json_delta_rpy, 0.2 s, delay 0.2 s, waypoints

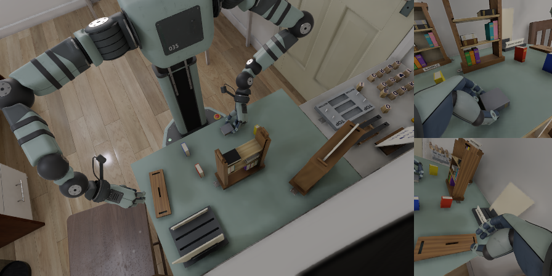R 441 -356 141, -18 25 -95, 81 58 0, 19, tips 13 24 104, 20 55 105, 5 55 106, -8 34 55. L 315 68 12, 0 -64 -77, -100 0 -1, 24, tips 14 -13 104, 12 -62 105, 5 -37 60, -8 -34 53. Base. Camera 748 -182 891, -44 14 -89, 46 88 -9

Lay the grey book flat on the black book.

{"right": {"position": {"x": 0.0, "y": -0.7, "z": -0.4}, "rotation": {"roll": -0.1, "pitch": -0.1, "yaw": 0.2}, "thumb": {"thumb_x": 0.0, "thumb_y": 0.1, "thumb_z": 0.0}, "index": {"index_x": 0.0, "index_y": 0.2, "index_z": 0.0}, "middle": {"middle_x": 0.0, "middle_y": 0.4, "middle_z": -0.6}, "ring": {"ring_x": 0.0, "ring_y": 0.1, "ring_z": 0.0}}, "left": {"position": {"x": 1.1, "y": -0.6, "z": 5.5}, "rotation": {"roll": 0.4, "pitch": 0.4, "yaw": 0.0}, "grip": 0.11, "thumb": {"thumb_x": -0.9, "thumb_y": -5.5, "thumb_z": -0.1}, "index": {"index_x": 1.2, "index_y": 3.6, "index_z": 0.0}, "middle": {"middle_x": 0.0, "middle_y": 0.0, "middle_z": -5.1}, "ring": {"ring_x": 0.0, "ring_y": 0.0, "ring_z": -2.6}}, "base": {"forward": 0.0, "left": -0.6, "turn_left": 0.0}}
